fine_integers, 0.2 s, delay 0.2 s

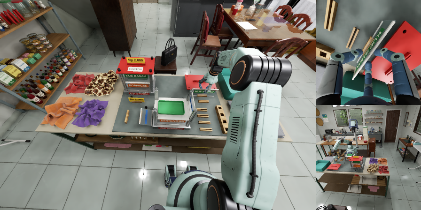R 605 -118 902, 0 1 -100, 100 1 0, 32, tips 0 -24 146, 21 12 147, -21 12 146. Base. Camera 43 213 1507, 55 3 -84, 5 -100 0
60466,-11797,90221,-22085,-22281,-87,3196,0,-2422,14634,2068,1180,14653,-2075,1189,14641,0,0,0

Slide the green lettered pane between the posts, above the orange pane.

60475,-11793,90240,-22091,-22292,-101,2427,0,-2022,14634,1668,980,14653,-1675,989,14641,-12,9,0
